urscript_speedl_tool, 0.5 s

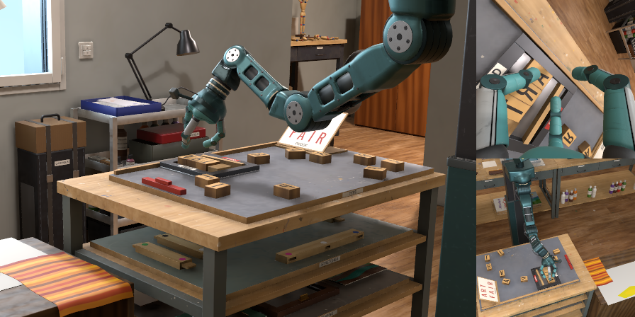R -105 396 2023, -33 82 47, 51 -27 82, 54, tips 0 -34 152, 31 18 151, -31 18 152. Base. Camera 1347, 1 22 98, 100 -3 0

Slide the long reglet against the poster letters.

speedl(in_tool([-0.033, 0.035, -0.013, -0.25, -0.24, 0.60]), a=5)
rq_move(155)
set_thumb([0.000, -0.005, 0.002])
set_index([0.005, 0.002, 0.002])
set_middle([-0.005, 0.002, 0.002])
set_base([0.000, 0.000, 0.000])
